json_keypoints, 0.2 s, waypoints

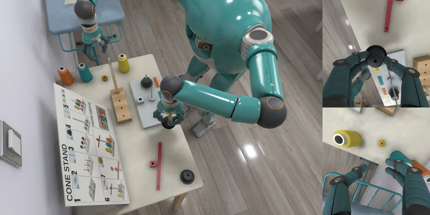R 541 -236 131, 0 1 -100, 99 12 0, 41, tips 0 -30 145, 12 29 146, -12 29 146. L 485 206 102, -1 0 -100, 78 -62 -1, 30, tips 0 24 145, 12 -24 147, -12 -23 146. Base. Camera 784 523 964, -31 -38 -87, -79 61 2
{"right": {"points": [541.3, -236.9, 251.1, 510.3, -239.8, 131.2, 571.2, -232.4, 130.9], "thumb": [0.0, -29.8, 145.2], "index": [11.5, 28.7, 146.3], "middle": [-11.5, 28.6, 146.3]}, "left": {"points": [485.7, 205.8, 221.9, 504.4, 190.6, 101.7, 465.1, 222.1, 102.2], "thumb": [0.0, 23.9, 145.1], "index": [11.5, -23.8, 146.6], "middle": [-11.5, -23.2, 146.4]}, "base": [0.0, 0.0, 0.000]}

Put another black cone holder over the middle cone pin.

{"right": {"points": [541.3, -237.0, 250.8, 510.5, -239.9, 130.9, 571.1, -232.6, 130.7], "thumb": [0.0, -29.9, 145.1], "index": [11.5, 27.9, 146.2], "middle": [-11.5, 28.8, 146.2]}, "left": {"points": [476.1, 169.6, 255.0, 488.4, 159.9, 134.8, 461.3, 181.6, 135.3], "thumb": [0.0, 12.6, 141.9], "index": [11.5, -14.6, 144.3], "middle": [-11.5, -15.0, 144.2]}, "base": [0.2, 0.0, 0.000]}
